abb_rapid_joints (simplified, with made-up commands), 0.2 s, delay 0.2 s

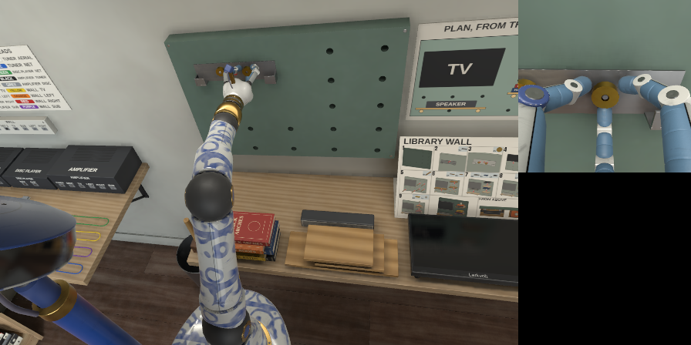R joints 9 18 23 96 -150 27 -95, 749 76 556, 100 0 0, 0 -87 -49, 33, tips 0 -24 146, 22 13 146, -20 11 146. Torso joints 494. Base. Camera -204 -298 1186, 63 28 -73, 22 -96 -18
MoveAbsJ [9.1,17.8,23.5,95.8,-149.8,27.2,-95.5], v10, fine, tool0;
g_MoveTo 32.5;
Set_thumb [0.0,-24.4,146.3];
Set_index [21.7,12.8,146.3];
Set_middle [-20.2,11.5,146.5];
Set_torso [494.2];
Set_base [0.0,0.0,0.0];

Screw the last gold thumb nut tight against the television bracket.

g_MoveTo 24.4;
Set_thumb [0.0,-19.4,146.4];
Set_index [17.8,10.3,145.7];
Set_middle [-16.3,9.9,145.9];
